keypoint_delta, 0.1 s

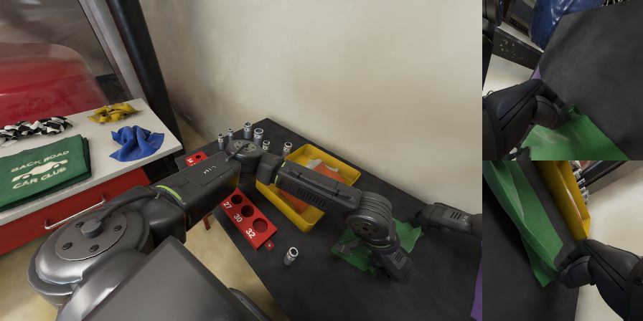R 535 470 213, 26 94 22, -63 -1 78, 0, tips 12 33 104, 14 46 105, 6 38 54, -9 36 48, -18 35 44. L 341 476 104, 20 97 16, -63 0 78, 0, tips 12 -31 104, 14 -44 104, 6 -38 53, -9 -36 47, -18 -35 42. Base. Head 36 44. Camera 515, 0 69 72, 100 0 0

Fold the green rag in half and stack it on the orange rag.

R512518485500500500500500500t500504499i501494498m500500500r500500500l500500500 L507510491498499504504499497t502488496i502512495m500500500r500500500l500500500 B500500500
